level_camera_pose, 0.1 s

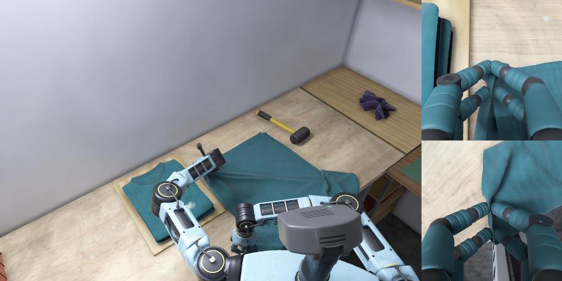R 68 1120 553, 0 100 0, 100 0 -5, 0, tips 18 -9 129, 19 7 129, -19 8 129, -19 -6 129. L -94 1112 957, -30 79 54, 85 -4 53, 0, tips 19 4 131, 19 -5 132, -19 -8 130, -19 10 130. Base. Camera 2049, -3 71 71, 100 5 0
R517780388500600500600500495000t500500500i500500500m500500500r500500500 L476778489470579554585496553000t500500500i500500500m500500500r500500500 B500500500

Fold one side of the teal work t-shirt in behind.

Rt500518490i500472482m500470480r500528481 Lt500475484i500536473m500532478r500468478
